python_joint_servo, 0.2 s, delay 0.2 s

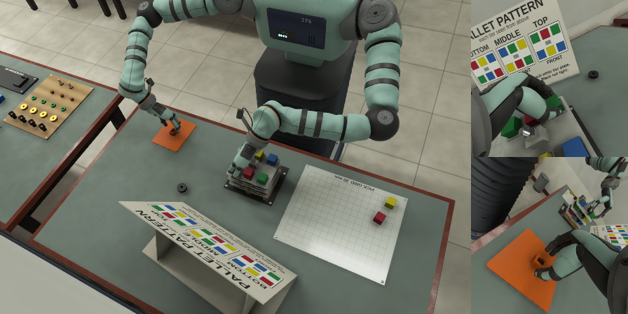R joints 38 79 -40 94 139 -76 -56, 447 -340 38, 0 0 -100, 6 100 0, 38, tips 12 13 105, 18 64 105, 3 64 105. L joints 74 36 -63 101 62 -81 116, 550 -25 105, 0 -40 -92, -100 -4 2, 20, tips 13 -22 104, 18 -54 105, 4 -55 105. Torso joints 205. Base. Camera 1018 314 1008, -46 -32 -83, -44 89 -11
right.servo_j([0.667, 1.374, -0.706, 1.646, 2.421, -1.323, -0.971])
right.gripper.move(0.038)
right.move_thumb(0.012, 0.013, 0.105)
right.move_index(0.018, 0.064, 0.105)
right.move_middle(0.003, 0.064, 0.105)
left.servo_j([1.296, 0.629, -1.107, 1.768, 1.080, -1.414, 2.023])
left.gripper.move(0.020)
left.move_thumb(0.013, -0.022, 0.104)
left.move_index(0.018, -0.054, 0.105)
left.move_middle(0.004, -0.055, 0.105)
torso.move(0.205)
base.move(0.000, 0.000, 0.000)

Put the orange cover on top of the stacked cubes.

right.servo_j([0.659, 1.349, -0.715, 1.638, 2.385, -1.303, -0.978])
right.gripper.move(0.016)
right.move_thumb(0.013, 0.027, 0.105)
right.move_index(0.018, 0.052, 0.105)
right.move_middle(0.003, 0.052, 0.105)
left.servo_j([1.295, 0.627, -1.108, 1.768, 1.079, -1.415, 2.024])
left.gripper.move(0.007)
left.move_thumb(0.013, -0.021, 0.104)
left.move_index(0.018, -0.055, 0.105)
left.move_middle(0.004, -0.056, 0.105)
